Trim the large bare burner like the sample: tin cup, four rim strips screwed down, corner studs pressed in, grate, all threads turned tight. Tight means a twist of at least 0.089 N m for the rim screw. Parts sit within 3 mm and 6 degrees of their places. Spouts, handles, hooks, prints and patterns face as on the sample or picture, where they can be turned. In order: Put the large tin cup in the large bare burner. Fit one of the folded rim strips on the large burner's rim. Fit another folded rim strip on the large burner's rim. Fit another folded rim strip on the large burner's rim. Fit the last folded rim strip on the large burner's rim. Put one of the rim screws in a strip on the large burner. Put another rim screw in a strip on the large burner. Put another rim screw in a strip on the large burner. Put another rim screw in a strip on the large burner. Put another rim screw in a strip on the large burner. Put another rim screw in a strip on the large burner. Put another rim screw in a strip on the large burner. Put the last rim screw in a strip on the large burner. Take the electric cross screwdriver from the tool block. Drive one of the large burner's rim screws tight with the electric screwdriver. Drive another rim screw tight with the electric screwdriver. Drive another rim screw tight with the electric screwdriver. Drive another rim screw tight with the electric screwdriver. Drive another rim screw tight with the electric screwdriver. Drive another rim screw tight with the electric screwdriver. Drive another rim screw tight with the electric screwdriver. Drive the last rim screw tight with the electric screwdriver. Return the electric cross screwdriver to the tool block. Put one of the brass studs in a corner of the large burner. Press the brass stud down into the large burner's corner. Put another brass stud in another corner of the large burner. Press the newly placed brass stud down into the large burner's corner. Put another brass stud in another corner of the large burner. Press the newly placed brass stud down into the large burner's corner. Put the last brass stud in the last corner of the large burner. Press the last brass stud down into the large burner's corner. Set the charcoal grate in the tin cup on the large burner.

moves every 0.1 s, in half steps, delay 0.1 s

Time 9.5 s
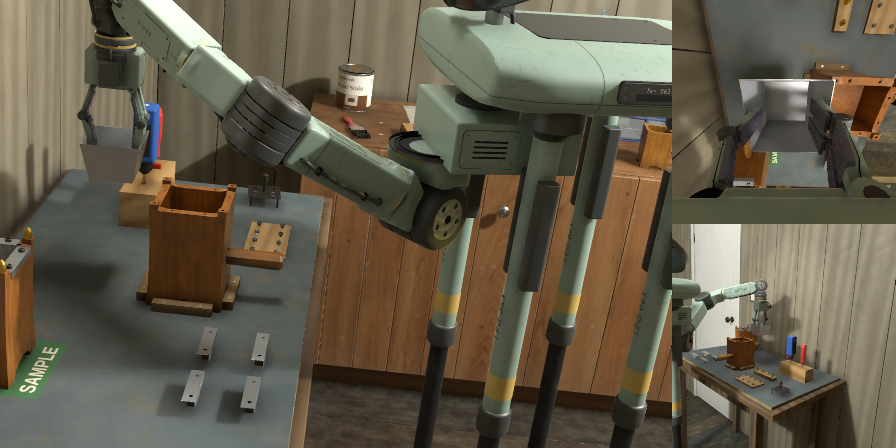C523 R426638635499600501600501498065e489606576

R508498483
hold
R500500500498500500500
R500500500
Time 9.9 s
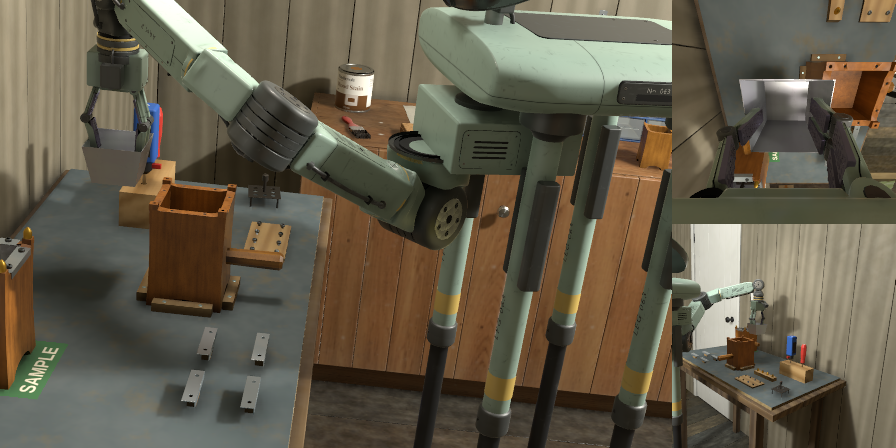C523 R427638633500600500600500496065e490606575

hold
hold
R510500499
R526500499
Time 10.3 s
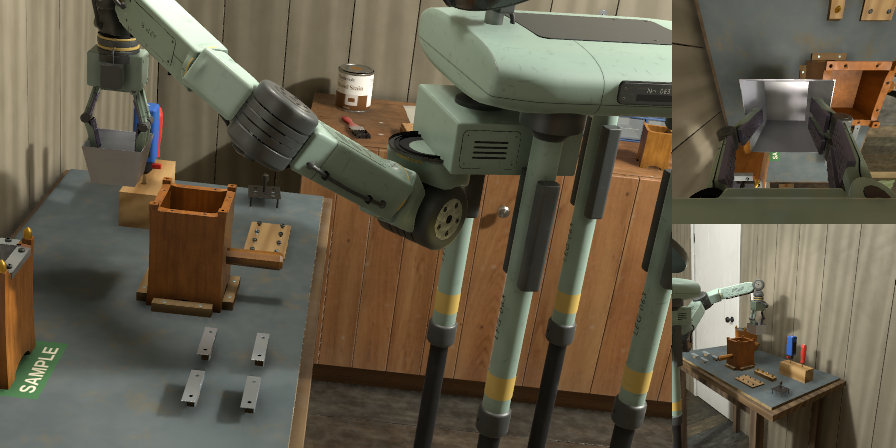C523 R427638633500600500600500496065e490606574

R548500498
R568500497
R584500497
R592500496
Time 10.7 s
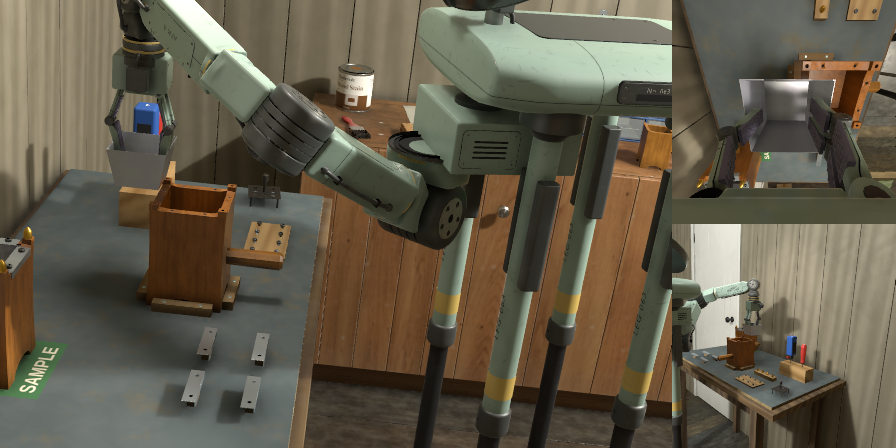C523 R441638632499600500600501496065e498605568

R590508497
R580520498
R550542500
R522558499
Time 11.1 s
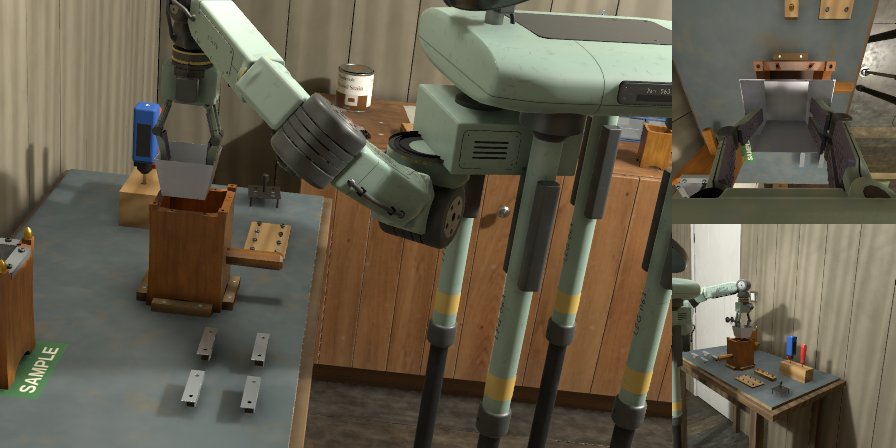C523 R457642632499600500600501497065e506606560

R504568499
R500566500
R500550500
R500536500
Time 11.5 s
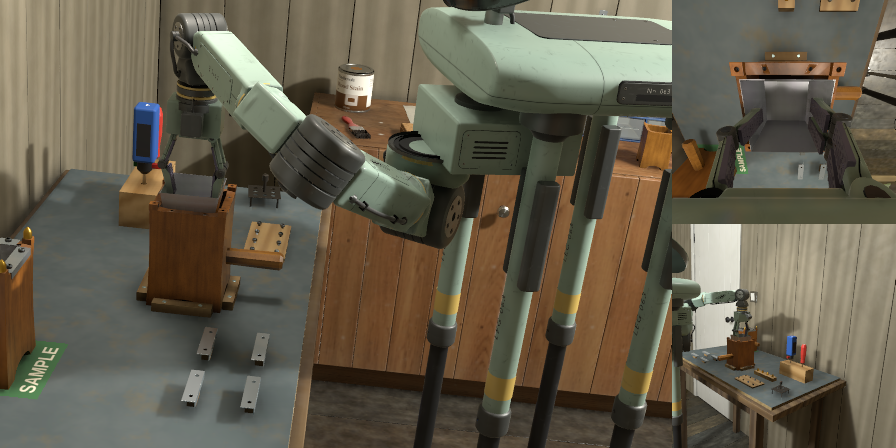C523 R457656632500600500600500496065e505612557

R500524500
R500518500
R500510500
hold
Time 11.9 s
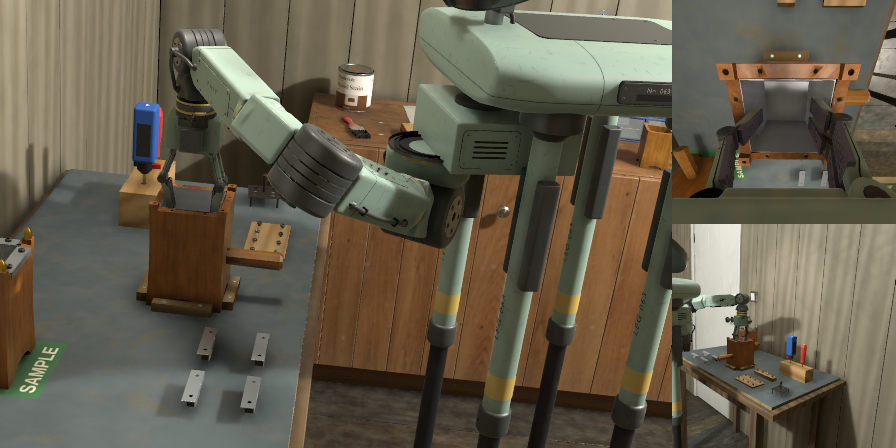C523 R457660632500600500600500496065e505614557

R500500500500500500490
R500500500500500500490
R500500500500500500490
R500502500500500500484
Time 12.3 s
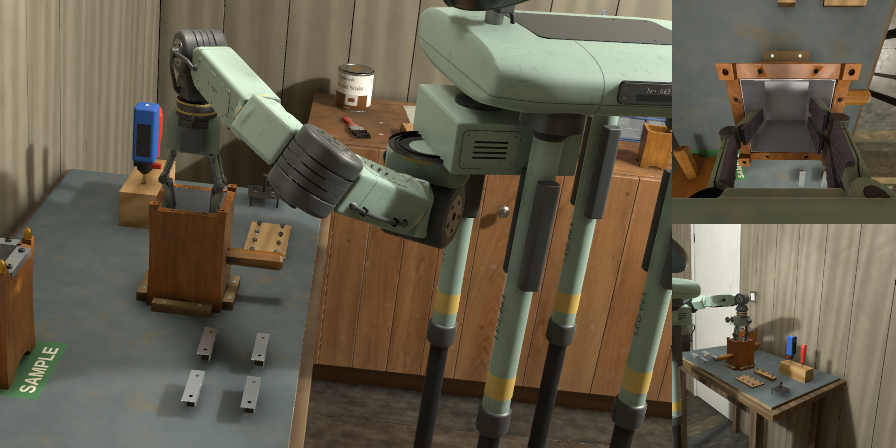C523 R457660632500600500600500496056e505614557

hold
hold
hold
hold
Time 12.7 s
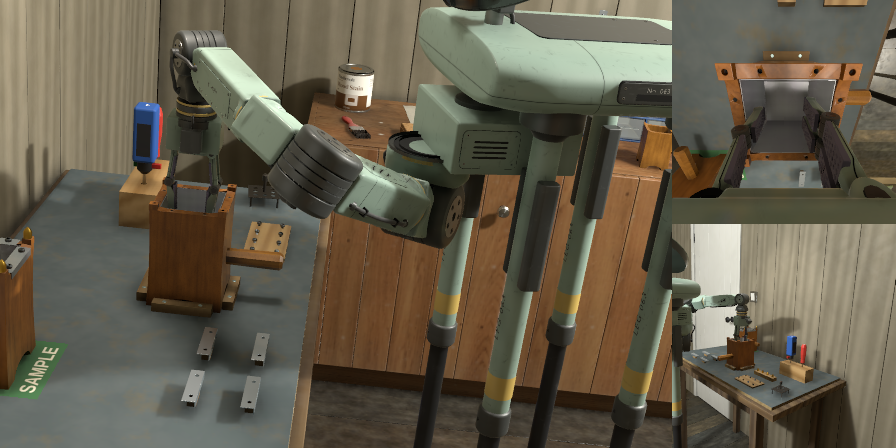C523 R457660632499600500600500496048e505614557

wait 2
R500488500
R500472500
R500450500
R503434494500500500486
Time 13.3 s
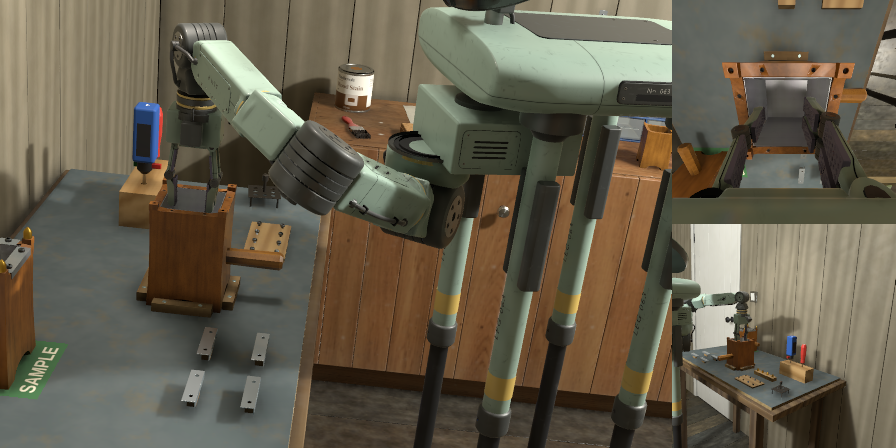C523 R457654632499600500600501496048e506611558

R516450464
R528476432e558508462
R535494411e572524450
R536502407e574534450
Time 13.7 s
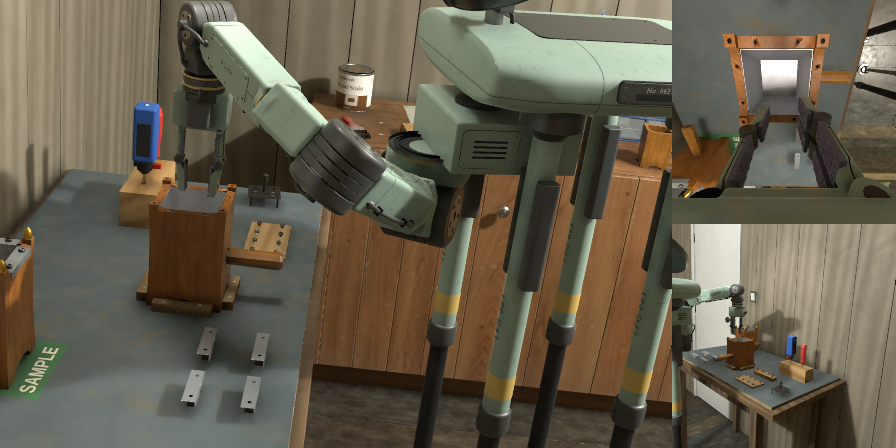C523 R462647620499600500600501497034e516612551

R538510406500500498500e579534454
R537518409e594514466
R537530409e597520470
R535540413e596518478
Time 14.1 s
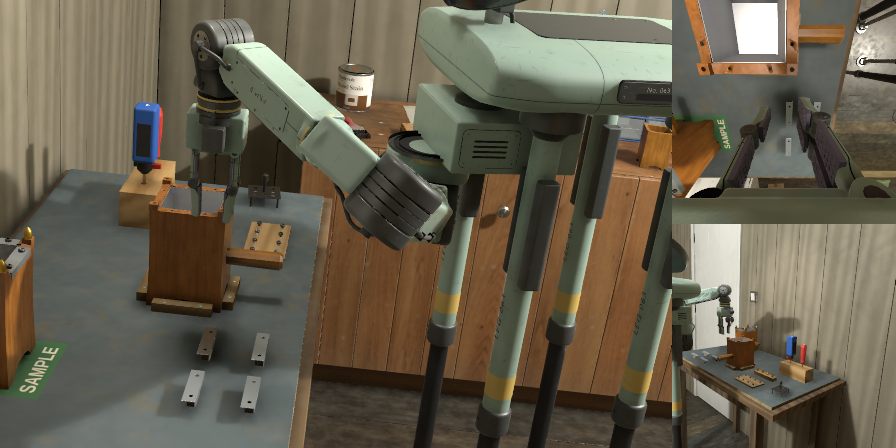C523 R471650600500600500600500497034e535618543

R534550417e592522482
R532554421e592512492
R532554421e588514497
R530552422e578526496
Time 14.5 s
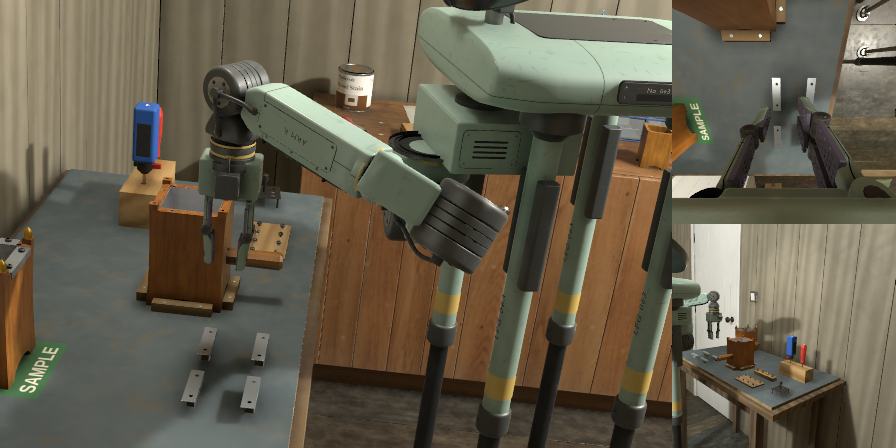C523 R478662583500600500600500496034e555622541

R530554422e577520502
R532556421e576512509
R534554421e567524508
R533552423e557542503
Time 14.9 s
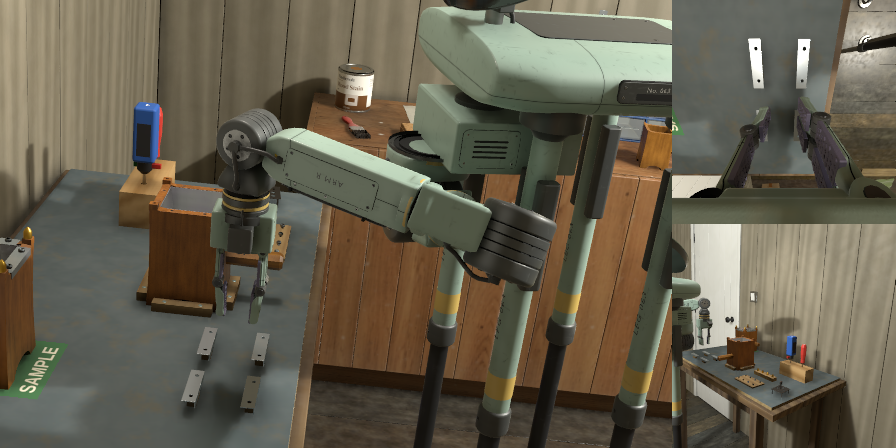C523 R485673566500600501600500496034e571627542

R529550428e547540504
R524544438
R517536458
R507526479
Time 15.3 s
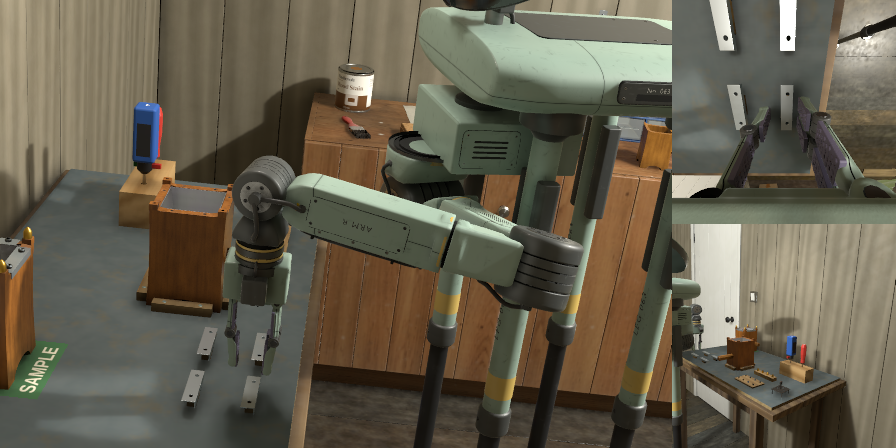C523 R490683553500600501600500496034e579635543

R501514494
R500504500
hold
hold
hold
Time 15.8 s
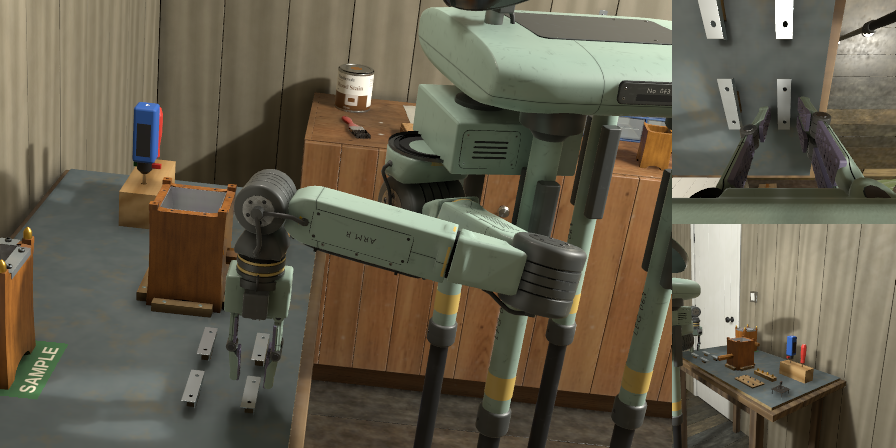C523 R490685552500600500600500497034e580636543

R500508500
R500516500
R500524500
R500528502
R500524502
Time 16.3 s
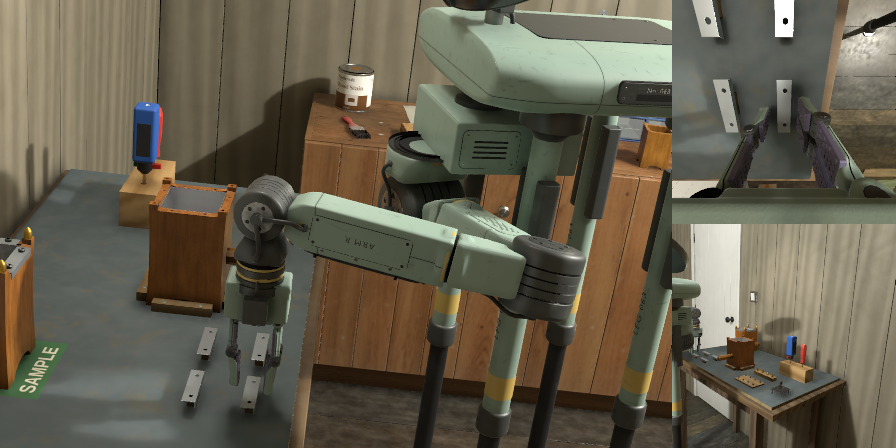C523 R490689552500600500600500497034e580638542

R500518500
hold
hold
hold
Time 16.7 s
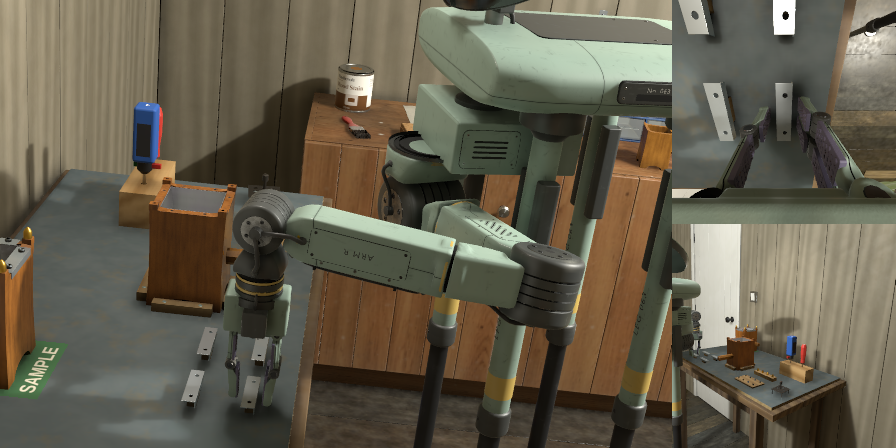C523 R490692552500600500600500497034e580639542

R500500500500500500479
hold
hold
hold
hold
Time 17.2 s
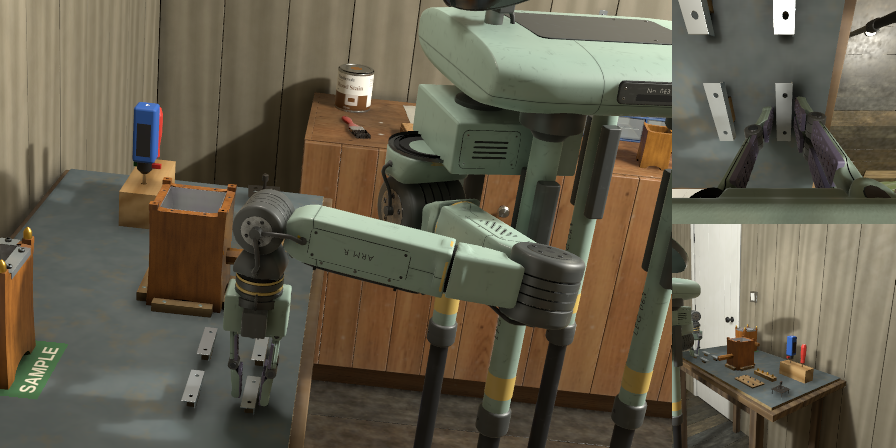C523 R490692552500600500600500497019e580639542

hold
hold
hold
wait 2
R500488502
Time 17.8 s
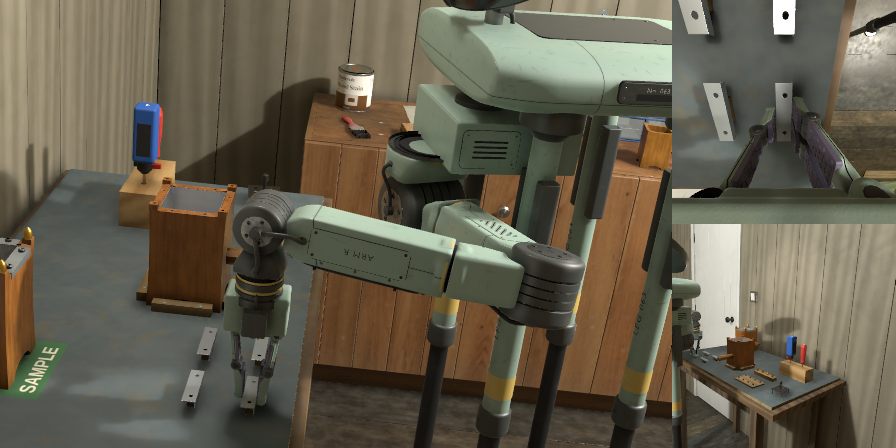C523 R490692552500600500600500497018e580639542

R499474506
R495458523
R489446544
R486438562
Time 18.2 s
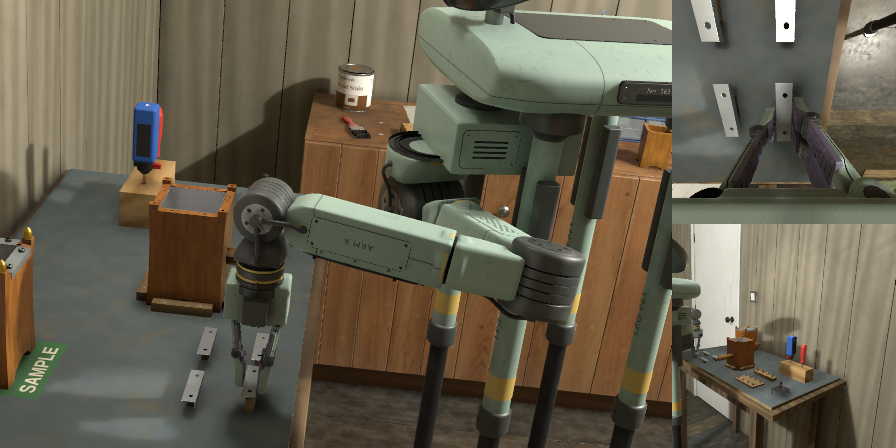C523 R490685556500600500600500497018e578634542

R483440573
R482438581
R482440579
R482440579
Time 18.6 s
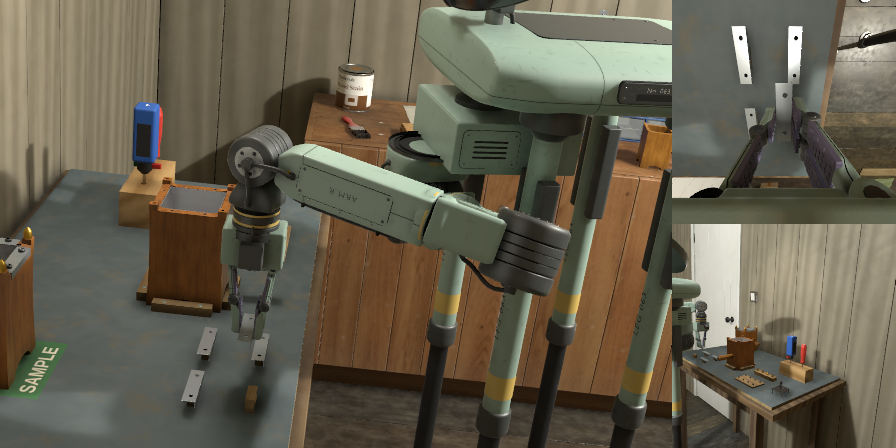C523 R486672571500600499600500497018e569624542

R482440581
R482440581
R480440581e435458510
R480442581e426472507
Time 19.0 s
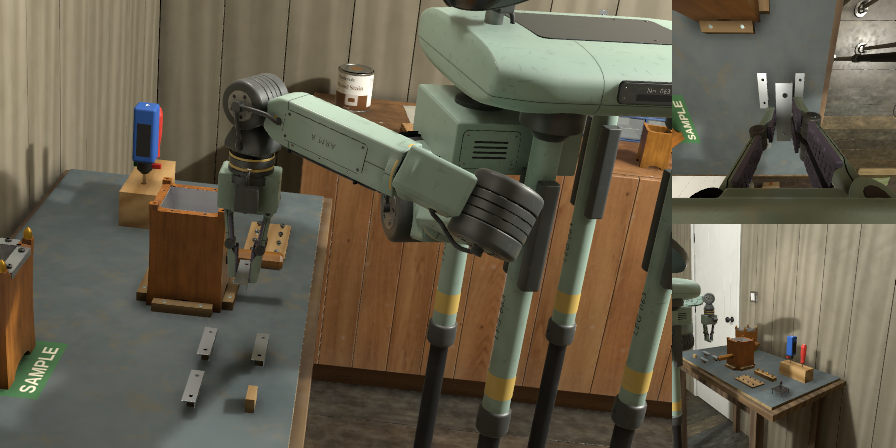C523 R482659589500600499600500497018e557614544

R480448581e418482506
R479458589e409482512
R478472594e416470523
R478486600e409474528
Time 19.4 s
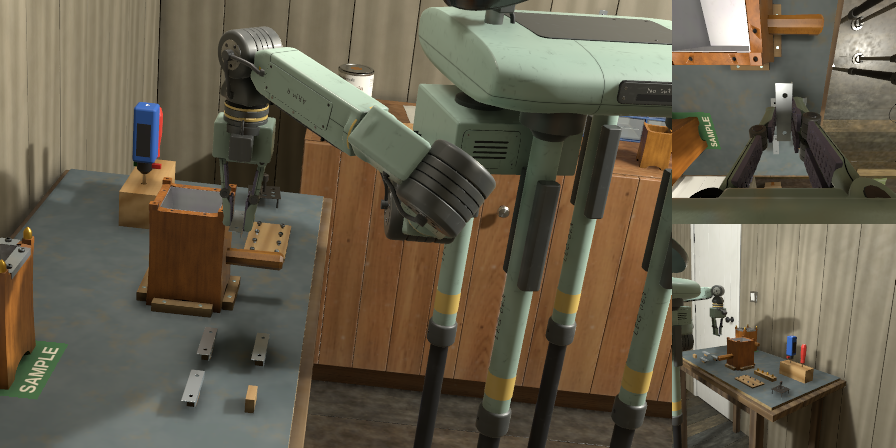C523 R478649607500600500600500497018e539608547

R478496600e401488529
R477506592e397506527
R480512577e415508527
R490520548e452506516
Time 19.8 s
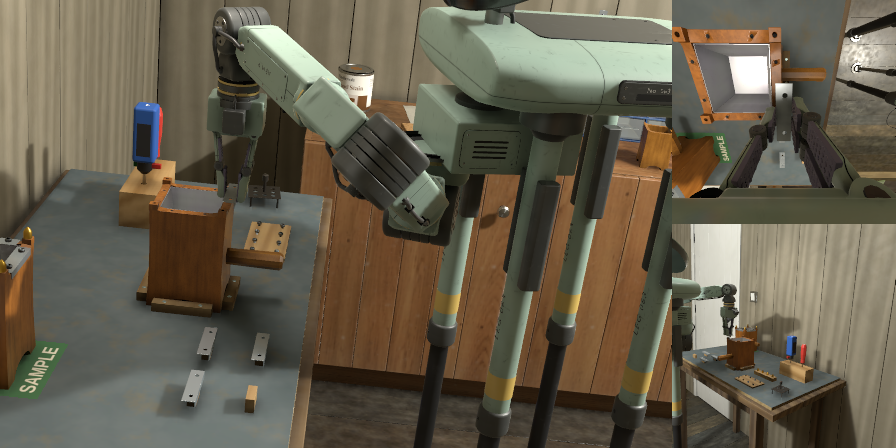C523 R473648627500600500600500497018e518607554

R496522519
R498516502
hold
R500502500
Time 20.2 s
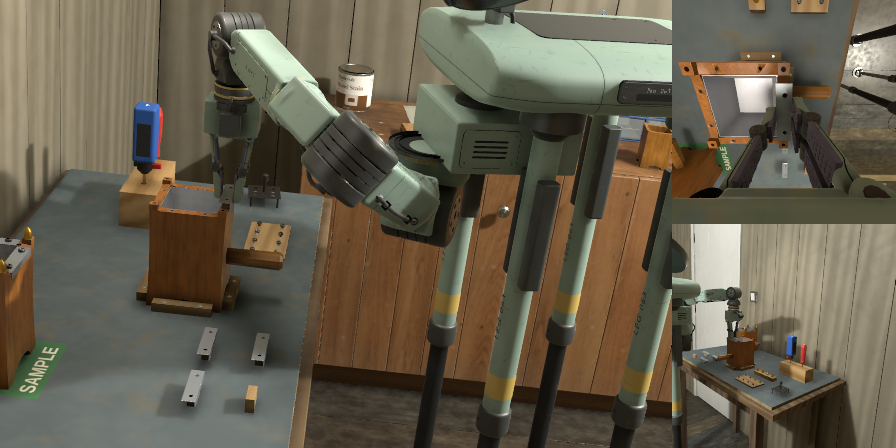C523 R472652631500600500600500497018e515608554

hold
hold
hold
R500506500e494510497
R502512500e487520496
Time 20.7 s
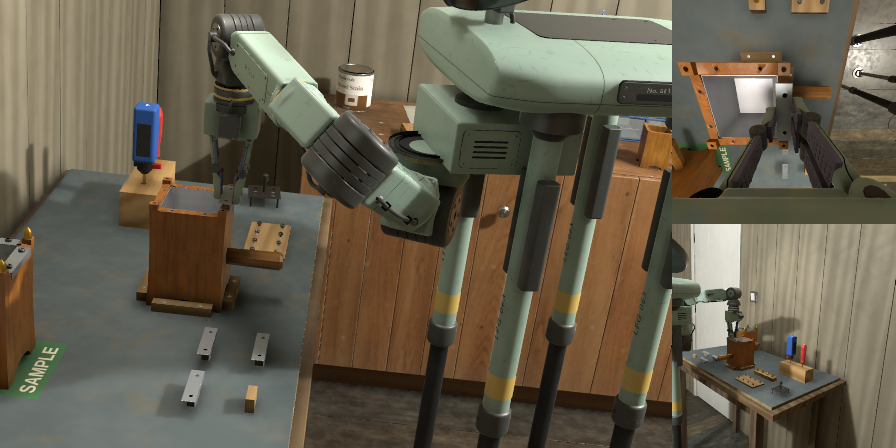C523 R472652631500600500600500497018e515609554

R500514500e483526494
R498512500e483524496
R498508500e490514497
R498506500
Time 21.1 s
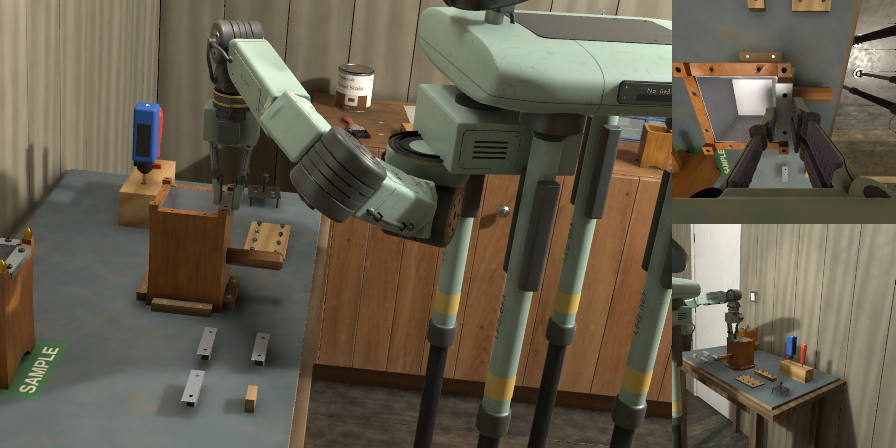C523 R472655632500600500600500497018e512613553

R500504500
R500502500500500500511
hold
hold
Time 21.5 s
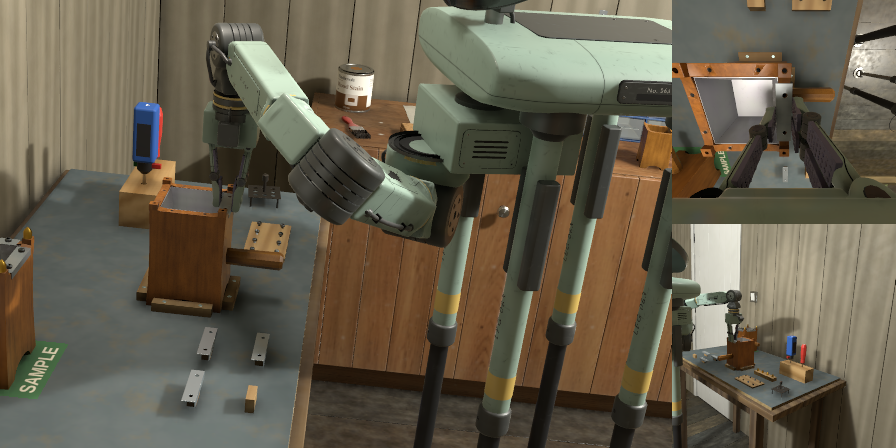C523 R472655632500600500600500497022e512613553

hold
hold
hold
R500486500
R499472496500500500504
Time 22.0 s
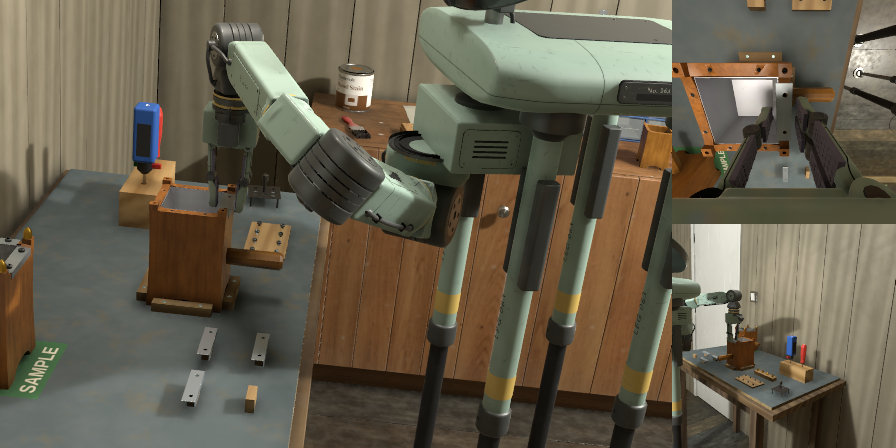C523 R472655631500600500600500497029e512613553

R501462476
R500464450
R498476420
R497494400e572522463
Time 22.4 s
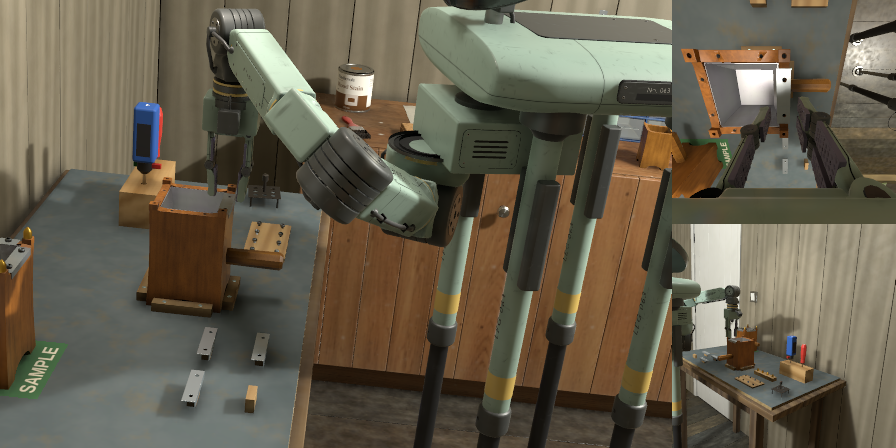C523 R472648624500600500600500496033e518615549

R498508389e586518465
R498518391e589510473
R497534398e582514477
R498550404e577512484
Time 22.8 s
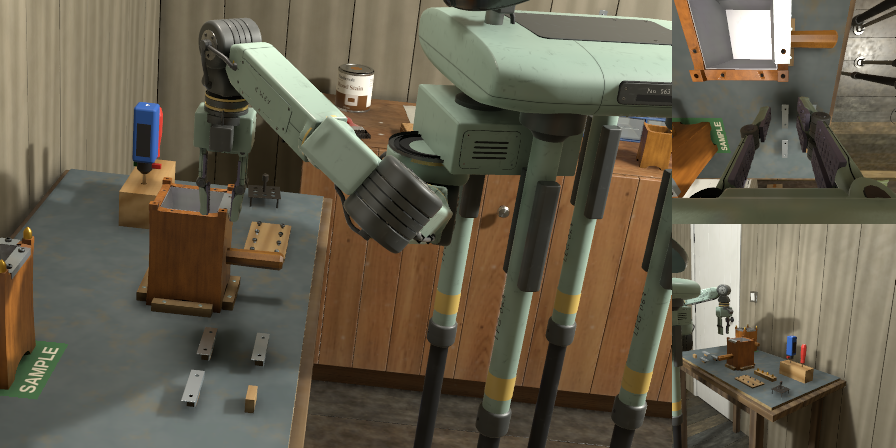C523 R471650601500600501600500497033e537619543

R498558407e571514487
R498562407e559528486
R497562412e551524491
R497564412e550516496
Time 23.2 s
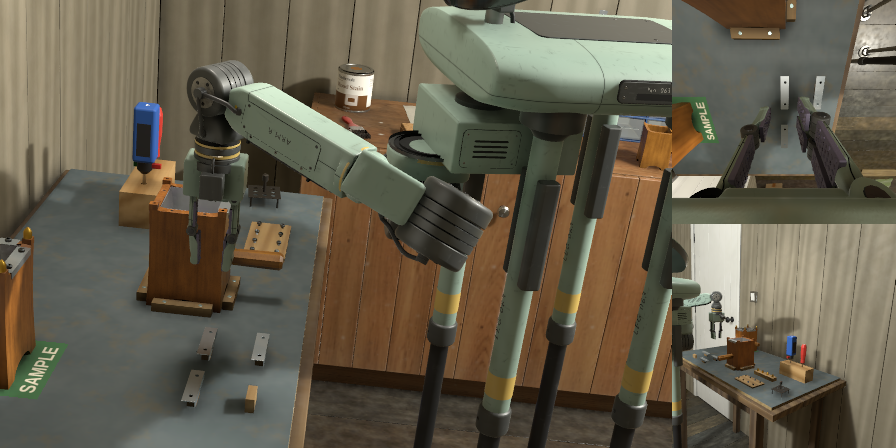C523 R471663581500600501600500496033e550624540

R499562409e542522495
R499562409e533536492
R497560414
R497554426
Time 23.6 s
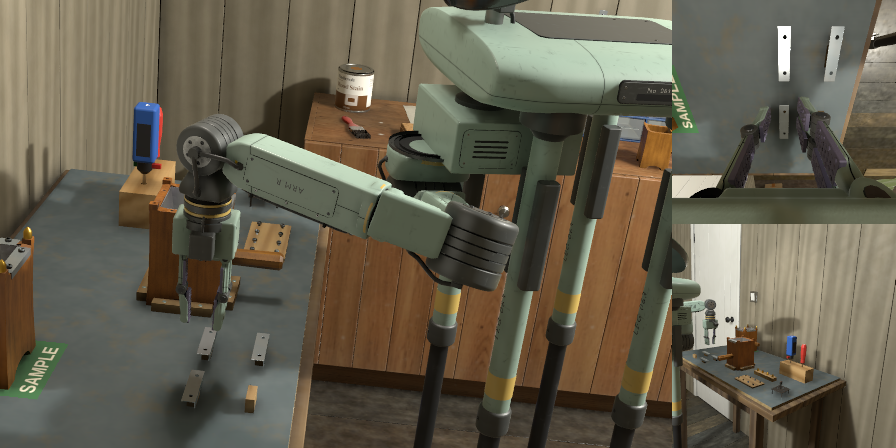C523 R471676562500600501600500496033e557630539

R498544450
R499530476
R499516492
hold
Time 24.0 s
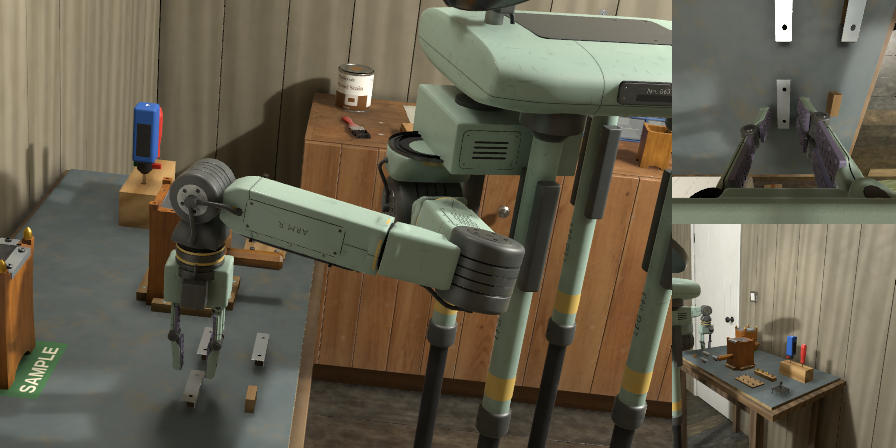C523 R471685552500600501600500496033e559635538

hold
hold
hold
R498508502
R498516502
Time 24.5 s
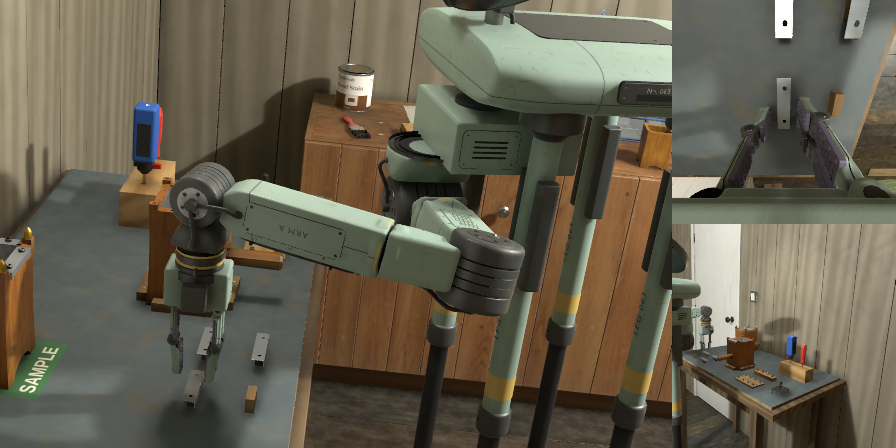C523 R470685552500600500600500497033e559635538

R500524502
R500528500
R500526500
R500518500
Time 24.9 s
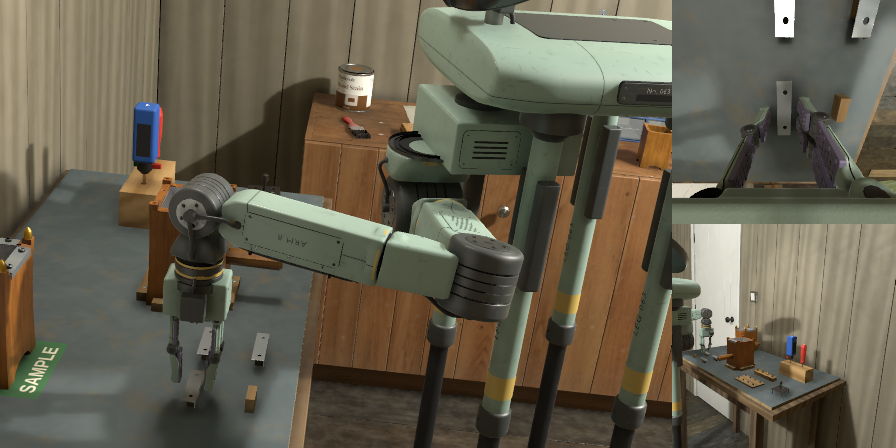C523 R470690553500600500600500497033e559637538

R500510500
hold
hold
R500500500500500500480
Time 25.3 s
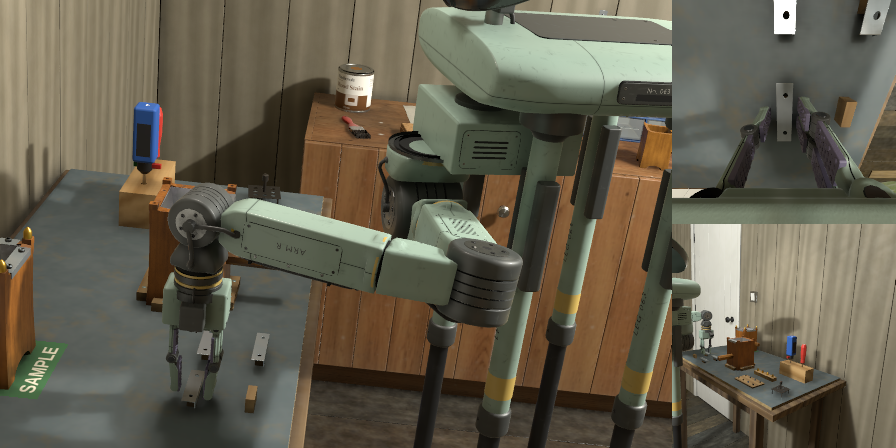C523 R470692553500600500600500497033e559638537

hold
hold
hold
hold
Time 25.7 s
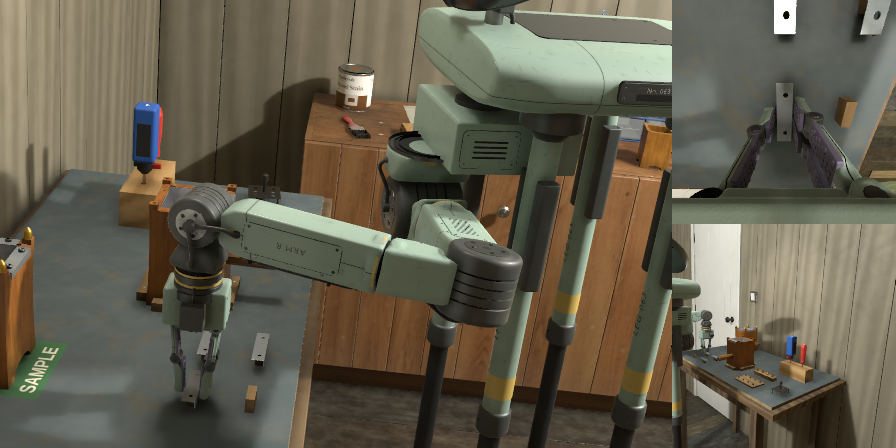C523 R470692553500600500600500497018e559638537

hold
R500500500500500500494
hold
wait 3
R500486502
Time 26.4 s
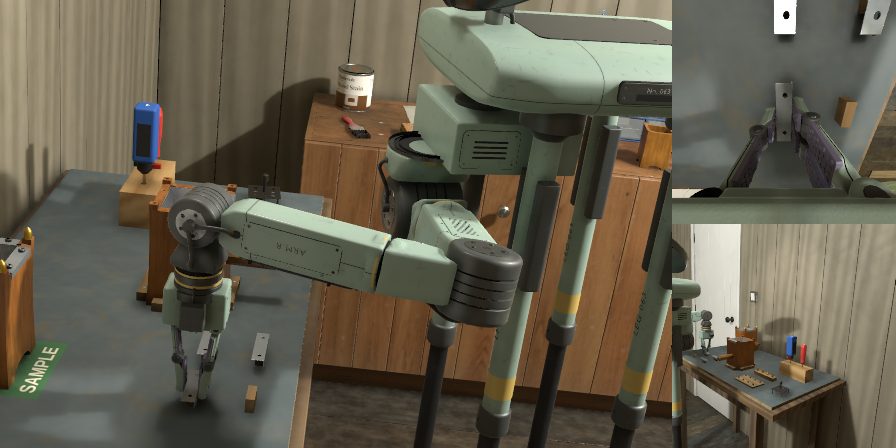C523 R470692553500600500600500497018e559638537

R501472504
R498462514500492500500
R496458529500484500500
R494450549500474500500
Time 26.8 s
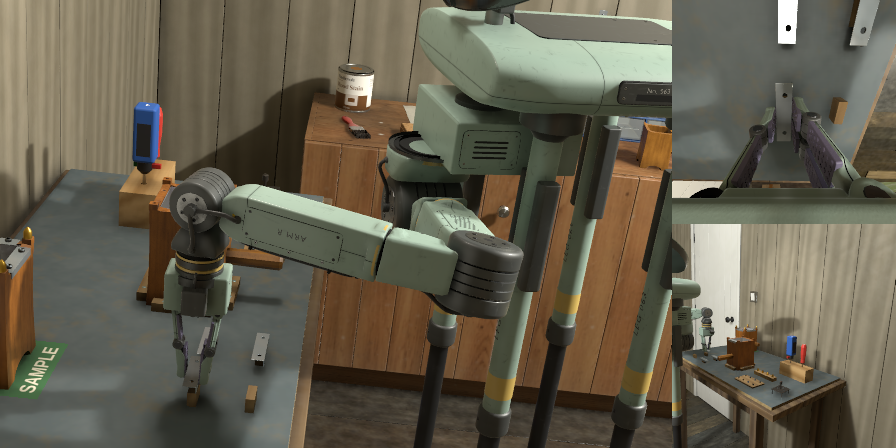C523 R470685556500600500600500502018e558634538

R494448563500466500500
R493446569500462500500
R491446570502462500500
R491446570502462500500
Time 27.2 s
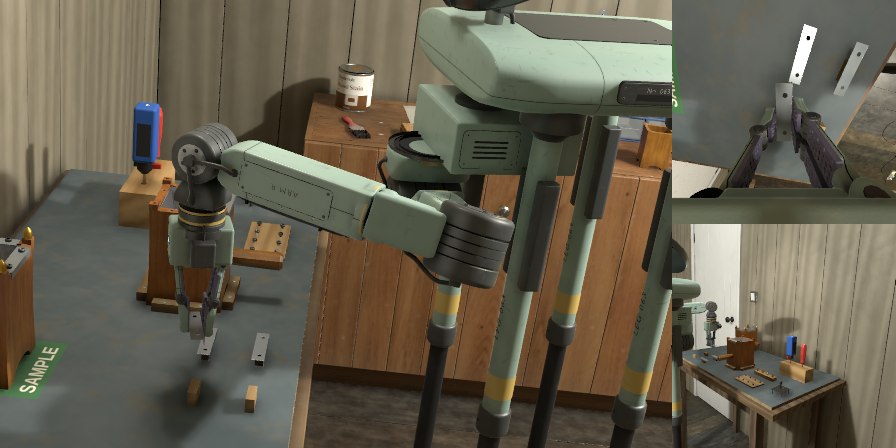C523 R468673570500600500596500528018e553624540

R491446570502462500500
R493446569500462500500
R493446569500462500500e459470513
R493446569502462500500e457474513
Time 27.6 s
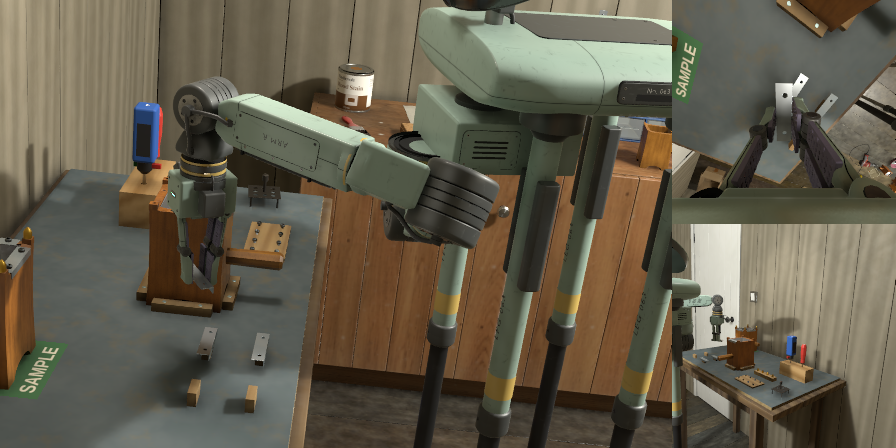C523 R466661585500600499584501554018e546614544

R490448568502464500500e456476516
R490452568500464500500e454478516
R491456572500462500500e448482517
R491466572502462500500e446484519
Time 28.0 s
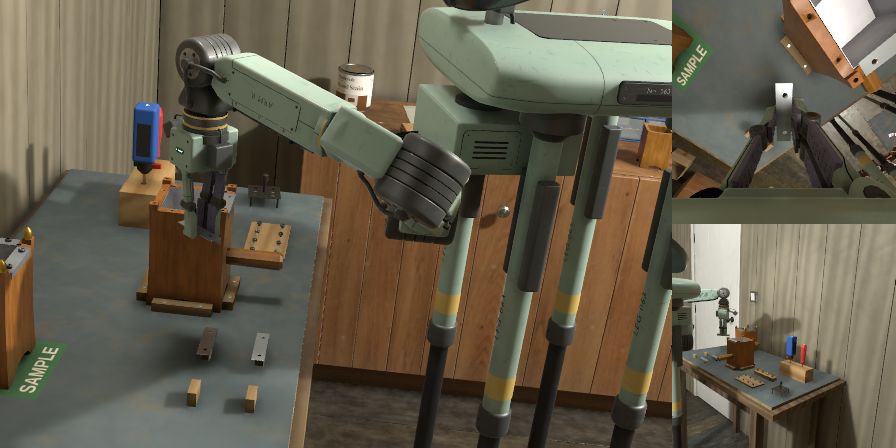C523 R464651600500600499566501575018e535608548

R491478576502464500500e442490519
R491488584500464500500e424504520
R489496590500462500500e418508523
R489500588502462500500e421506528
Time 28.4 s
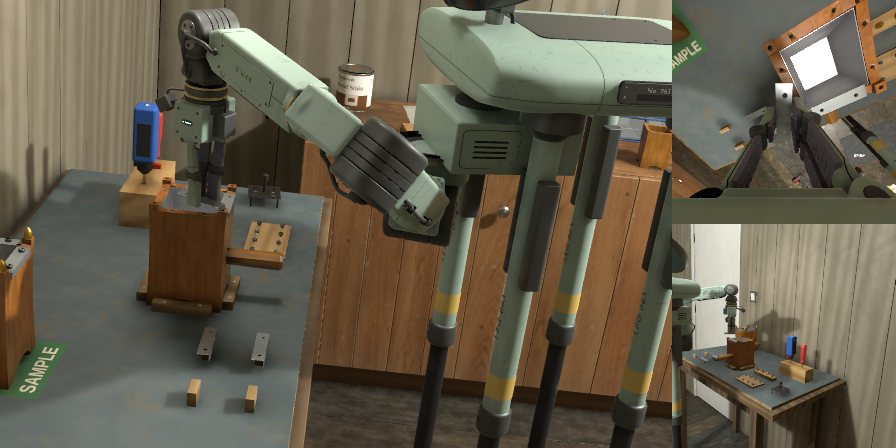C523 R462648618500600500543500590018e520608552

R489500588502462500500e422504534
R489500586500462500500e429496541
R491502586500462500500e433494547
R491504576500466502500e439502542
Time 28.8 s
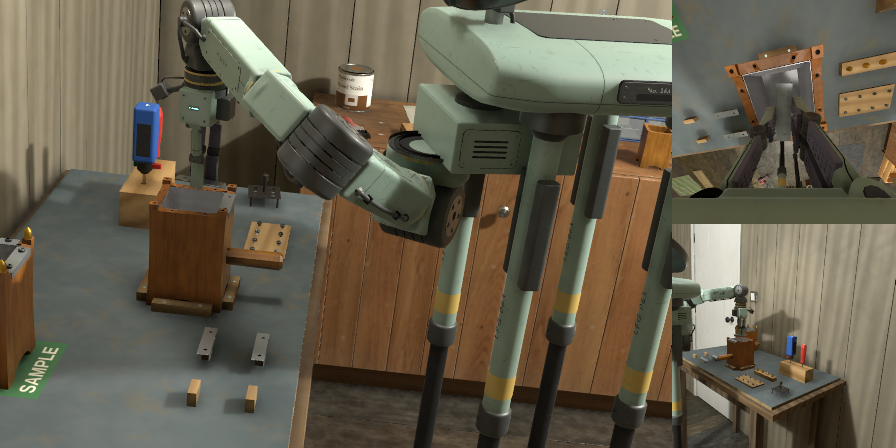C523 R460648637501600500516500599018e504607561

R493508557502472502500e447514531
R496518535502484500500e458528515
R498524516e474526505
R499518506e490514499
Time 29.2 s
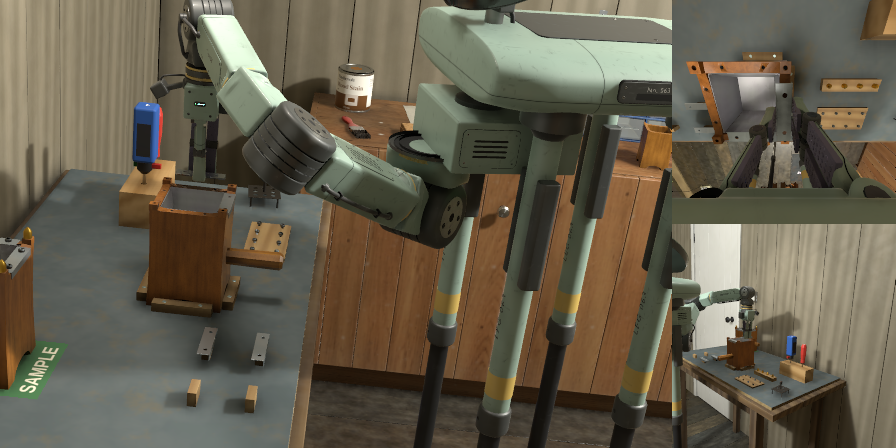C523 R459651645500600500504500600018e495611565

Re500504498
hold
R500500498
hold
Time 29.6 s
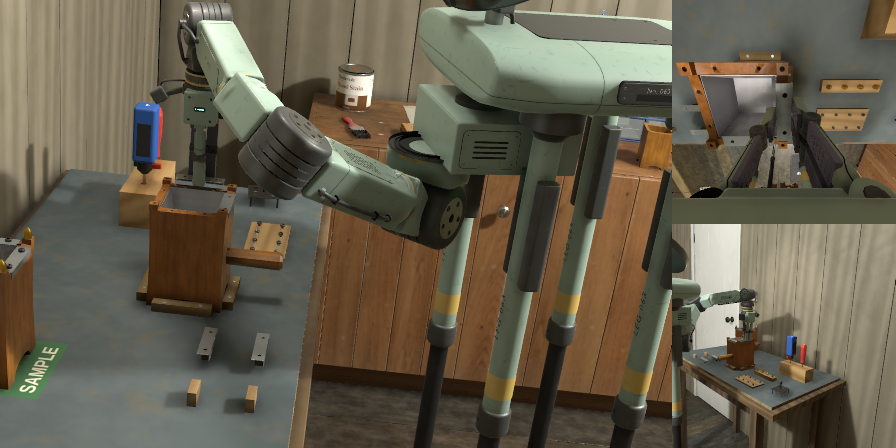C523 R459652646500600500504500600018e495612565

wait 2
R500506498500498500500
R500514498
R498514498
R498512498
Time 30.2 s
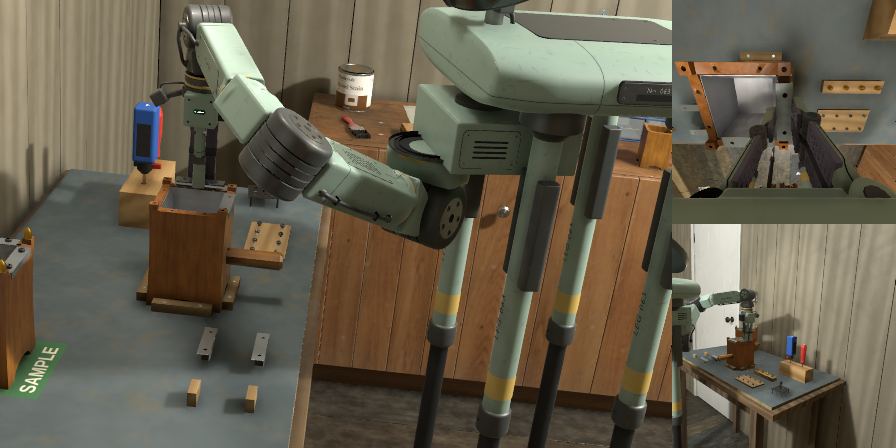C523 R459654645500600500503500600018e495613565

R500510498
hold
R500502500
R500500500500500500512
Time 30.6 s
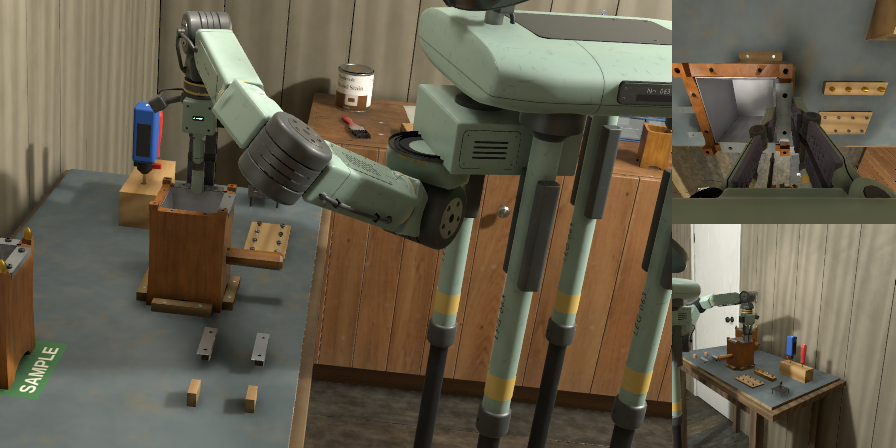C523 R459655645500600500503500600018e495613564

hold
hold
hold
hold
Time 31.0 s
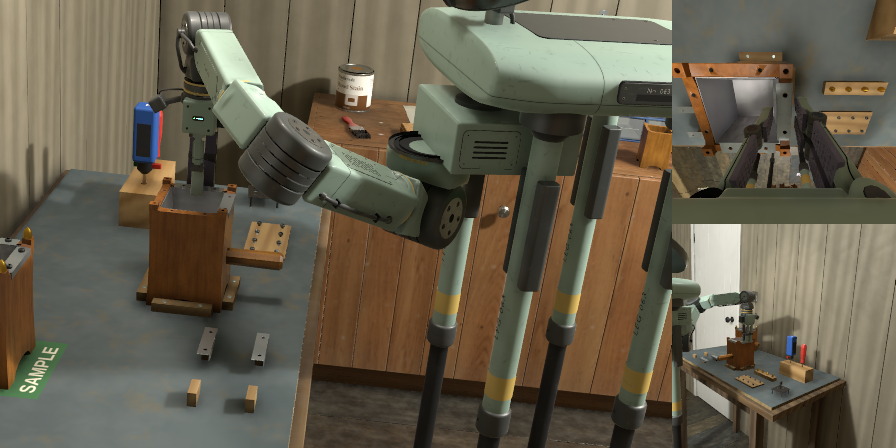C523 R459655645500600500503500600030e495613564

hold
R500488500
R502476498500498500500
R505464491500494500500
